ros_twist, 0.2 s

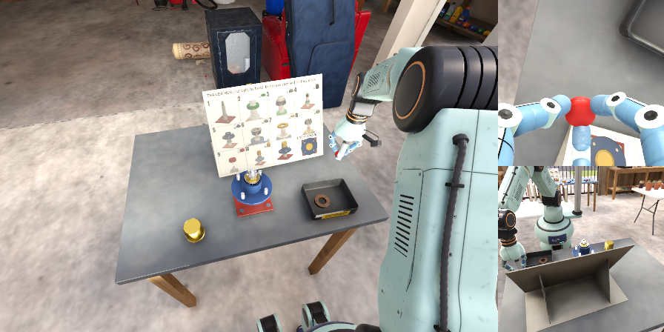R 497 -242 83, 0 0 -100, 14 99 0, 21, tips 0 -19 146, 16 9 146, -16 10 146. Base. Camera 50 192 650, 62 -14 -77, -23 -97 0

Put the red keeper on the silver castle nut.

twist: {linear: {x: -0.020, y: 0.095, z: 0.187}, angular: {x: -0.01, y: -0.02, z: 0.00}}
gripper: {position: 0.007}
thumb: {thumb_x: 0.000, thumb_y: 0.000, thumb_z: 0.000}
index: {index_x: 0.000, index_y: 0.000, index_z: 0.000}
middle: {middle_x: 0.000, middle_y: 0.000, middle_z: 0.000}
cmd_vel: {linear: {x: 0.000, y: 0.000}, angular: {z: 0.00}}
